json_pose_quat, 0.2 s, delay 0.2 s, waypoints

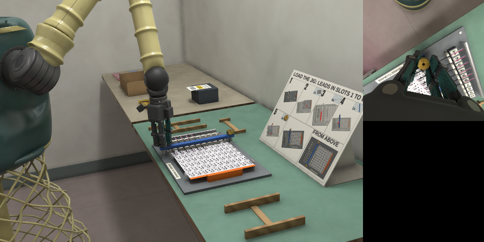R 380 -473 71, 1 0 -100, 98 19 1, 24. Base. Camera -597 -1501 642, 68 65 -33, 67 -74 -7
{"arm": {"position": [0.380, -0.473, 0.071], "rotation": [0.005, 0.635, 0.772, 0.002], "gripper": 0.024}, "base": [0.000, 0.000, 0.000]}

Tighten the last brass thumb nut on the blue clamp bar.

{"arm": {"position": [0.380, -0.472, 0.070], "rotation": [0.002, 0.894, 0.448, 0.005], "gripper": 0.014}}
